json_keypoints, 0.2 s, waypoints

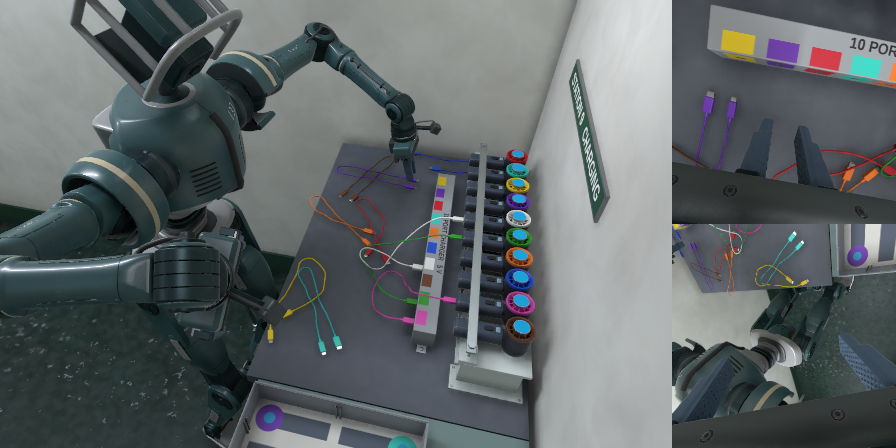R 355 -313 470, -28 52 -80, 14 -81 -57, 110. L 402 468 123, 23 2 -97, 12 -99 1, 24. Base. Camera 680 -649 1012, -30 65 -69, 91 41 -1
{"right": {"points": [388.6, -376.1, 566.1, 346.2, -260.7, 506.9, 364.4, -365.5, 432.2]}, "left": {"points": [374.3, 465.9, 240.0, 404.8, 446.4, 123.4, 399.4, 490.3, 123.1]}, "base": [0.0, 0.0, 0.000]}

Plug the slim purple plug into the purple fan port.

{"right": {"points": [388.5, -374.6, 566.8, 346.8, -259.6, 506.4, 364.8, -365.2, 432.8]}, "left": {"points": [348.1, 540.7, 178.3, 382.2, 522.5, 62.6, 376.3, 566.3, 62.4]}, "base": [0.4, -0.4, 0.000]}
